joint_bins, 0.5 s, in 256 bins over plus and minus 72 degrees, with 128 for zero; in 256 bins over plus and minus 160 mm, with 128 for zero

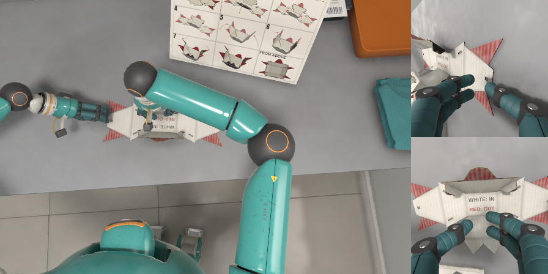R joints 94 31 -69 84 85 -94 -19, 481 -3 933, -1 -2 -100, -3 100 -2, 18, tips 0 -18 145, 12 17 147, -12 17 147. L joints 68 73 -72 97 124 -47 -69, 473 183 861, 4 -67 -74, -3 74 -67, 14, tips 0 16 145, 12 -15 146, -12 -15 147. Torso joints 466. Base. Camera 242 -149 1772, 21 2 -98, 8 -100 0

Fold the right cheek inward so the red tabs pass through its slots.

122 126 124 128 121 133 128 36 128 128 128 128 128 128 128 128 128 127 127 129 126 130 126 125 27 128 128 128 128 128 128 128 128 128 128 128 128 128
